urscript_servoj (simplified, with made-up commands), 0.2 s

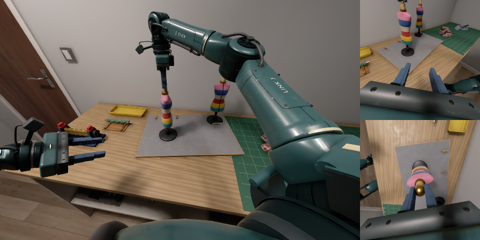R joints 110 22 -96 46 -77 103 134, 600 -220 326, 0 0 -100, 94 -33 0, 23. L joints 96 58 -106 112 -35 29 -74, 451 73 219, 15 -88 -44, -98 -9 -15, 49. Torso joints 404. Base. Head -28 38. Camera 106 -40 525, 70 -37 -61, -47 -89 0
right: servoj([1.9207, 0.3830, -1.6815, 0.8095, -1.3455, 1.8041, 2.3473])
right: rq_move(202)
left: servoj([1.6757, 1.0141, -1.8576, 1.9582, -0.6159, 0.5050, -1.2964])
left: rq_move(142)
set_torso([0.404])
set_base([0.000, 0.000, 0.0000])
set_head([-0.4841, 0.6576])

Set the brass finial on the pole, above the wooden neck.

right: servoj([1.9306, 0.3827, -1.7108, 0.8151, -1.3266, 1.7951, 2.8064])
right: rq_move(213)
left: servoj([1.5217, 0.8861, -1.7808, 1.9097, -0.5252, 0.3904, -1.4271])
set_torso([0.403])
set_base([0.000, 0.000, 0.0004])
